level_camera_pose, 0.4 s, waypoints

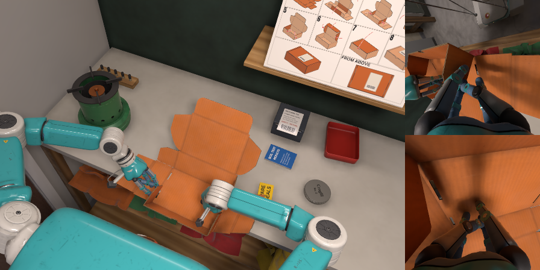R 41 1063 521, -9 93 35, -20 -36 91, 0, tips 0 21 111, 17 0 131, 0 25 130, -16 0 131. L -168 1032 558, 46 85 -28, -89 44 -12, 0, tips 0 -20 112, 19 0 131, 0 -24 130, -18 0 131. Base. Camera 1945, 1 80 60, 100 -1 0
R510766380491593535480464591000t500500500i500500500m500500500r500500500 L458758390546585472411544488000t500500500i500500500m500500500r500500500 B500500500

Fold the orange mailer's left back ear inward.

R511770379492594533480466592000t500501499i521500502m500497499r475500499 L446759403548585479413550502000t500497498i498500500m500504500r501500499
